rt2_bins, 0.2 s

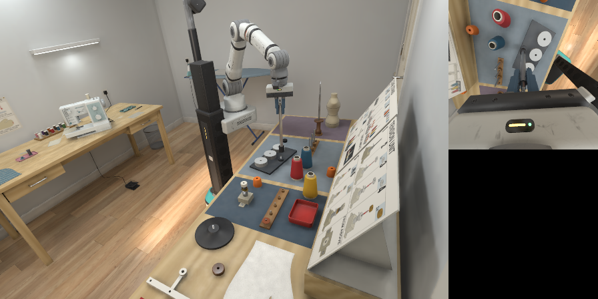R -108 -560 1079, 1 1 -100, -63 78 0, 13. Base. Camera -890 -1277 1493, 47 74 -48, 79 -59 -15

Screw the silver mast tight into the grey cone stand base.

0 127 128 128 128 127 127 255 128 128 128
